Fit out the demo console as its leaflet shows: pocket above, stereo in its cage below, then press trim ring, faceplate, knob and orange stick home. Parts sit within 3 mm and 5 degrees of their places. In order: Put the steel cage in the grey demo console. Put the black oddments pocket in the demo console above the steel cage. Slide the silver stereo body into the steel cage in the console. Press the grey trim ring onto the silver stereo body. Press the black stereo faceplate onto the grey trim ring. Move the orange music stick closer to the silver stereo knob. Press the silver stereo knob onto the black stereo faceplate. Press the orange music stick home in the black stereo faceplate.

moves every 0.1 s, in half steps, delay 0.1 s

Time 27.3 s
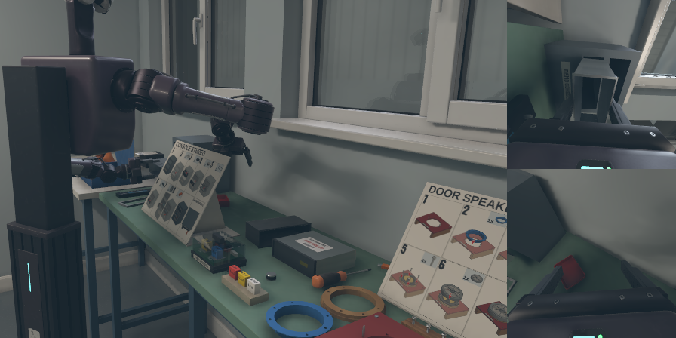C512 R487581656523574563594500465110e502526542 L401600715593493535494400497056e305578623

L510498503500500498500
L510498505
L510496505
L508496505
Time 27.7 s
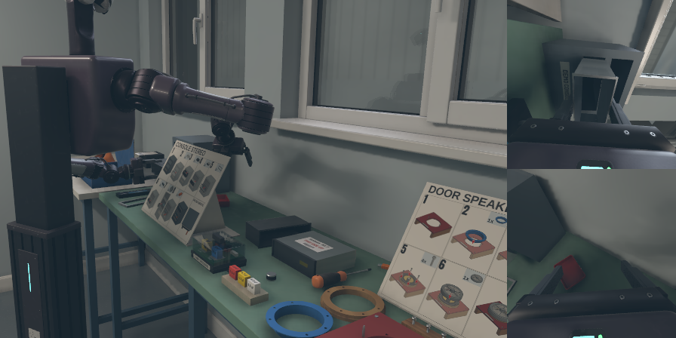C512 R487581656523574563594500465110e502526542 L404600716593493535494400496056e307578625

L504498502
L502500502
L500500502500500498500
L498500502
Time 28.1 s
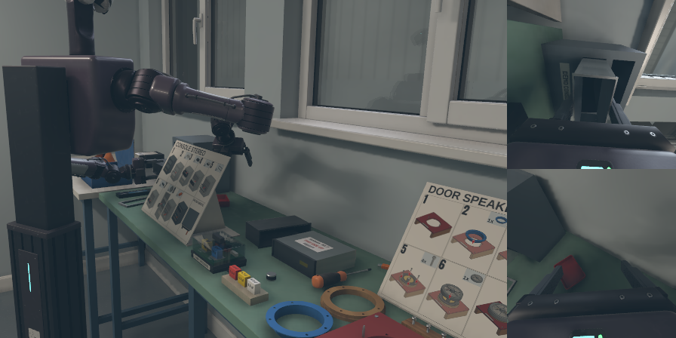C512 R487581656523574563594500465110e502526542 L405600717593493535493400496056e308578626

hold
L498500500
L500500500
L502498502498498502500
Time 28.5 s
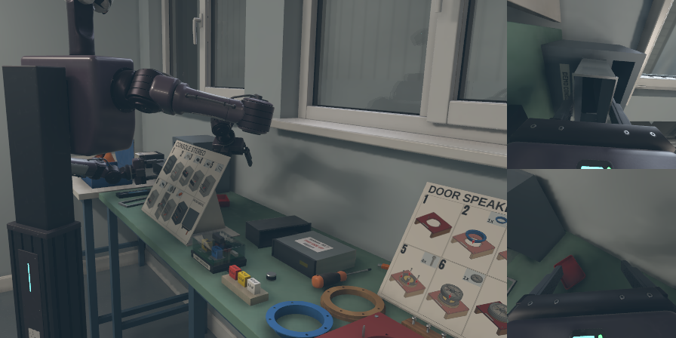C512 R487581656523574563594500465110e502526542 L405600717593492535493400496056e308578627

L506496502496498504500
L510496505496498506500
L512496505496496506500
L512494503496496504500
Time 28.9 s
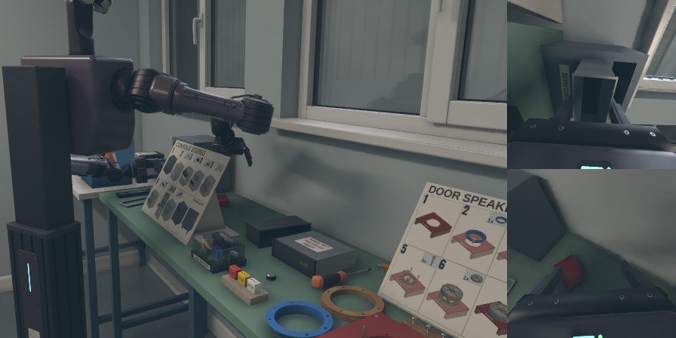C512 R487581656523574563594500465110e502526543 L407599718593496537497400498056e309578626

L512494503496498504500
L516496505496498504500
L520496507
L521496509
